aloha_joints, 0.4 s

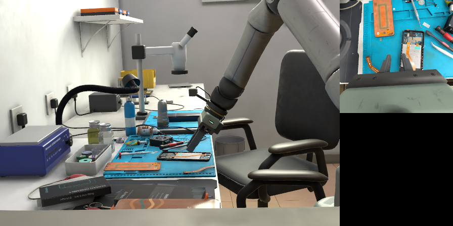R joints 70 44 3 93 50 41 73, 378 -525 854, 57 0 -82, 2 -100 1, 30. Torso joints 476. Camera 344 693 1195, 8 -98 -19, -100 -7 -4
[1.222, 0.768, 0.046, 1.615, 0.872, 0.720, 1.266, 0.27, 0.476]

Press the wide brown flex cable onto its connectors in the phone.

[1.262, 0.727, 0.101, 1.720, 0.818, 0.812, 1.062, 0.27, 0.476]
